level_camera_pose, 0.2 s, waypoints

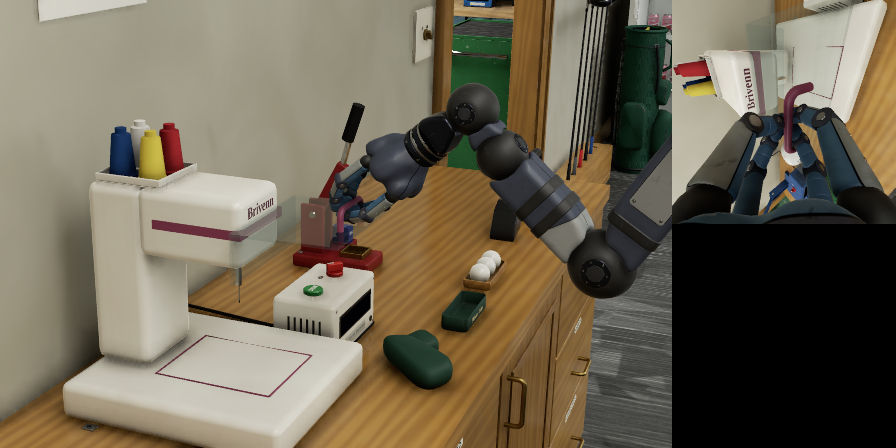R 15 453 1480, -68 65 34, 12 56 -82, 0, tips 0 -2 144, 12 2 146, 0 11 146, -11 3 146. Base. Camera 807, 0 31 95, 100 -1 0
R504613620432565534512556418000t500500500i500500500m500500500r500500500 B500500500

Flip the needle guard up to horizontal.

R507610618432564534512556418035t500476503i517498501m499518500r484498501
